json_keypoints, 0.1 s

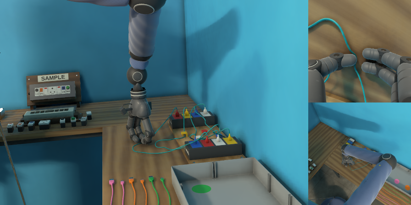R 650 6 4, 0 -1 -100, -29 96 -1, 10, tips 0 -17 159, 15 15 160, -15 15 160. Base. Camera 339 -1481 537, 23 94 -24, 96 -26 -6
{"arm": {"points": [649.9, 6.9, 123.5, 654.6, -7.9, 3.6, 646.0, 20.5, 3.4], "thumb": [0.0, -17.4, 158.8], "index": [15.2, 14.6, 159.6], "middle": [-15.2, 14.9, 159.6]}, "base": [0.0, 0.0, 0.000]}

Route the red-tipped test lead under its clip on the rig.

{"arm": {"points": [650.0, 6.9, 123.5, 655.3, -10.4, 3.7, 645.3, 22.9, 3.4], "thumb": [0.0, -19.9, 159.2], "index": [15.2, 17.7, 159.6], "middle": [-15.2, 18.2, 159.6]}}
